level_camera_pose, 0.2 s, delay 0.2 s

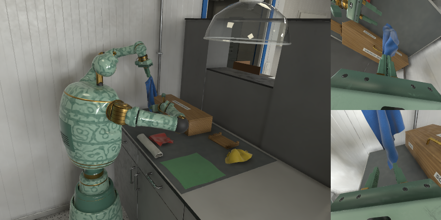R -56 568 1594, -47 32 82, 87 1 49, 39. L -105 352 1685, 30 94 16, -74 13 66, 1. Base. Camera 1644, 2 34 94, 100 -5 0
R486642649453532582587501549039 L474588671530594516426513566001 B500500500

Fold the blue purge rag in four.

R487643649451532581586501551039 L474588671530594516426513567000
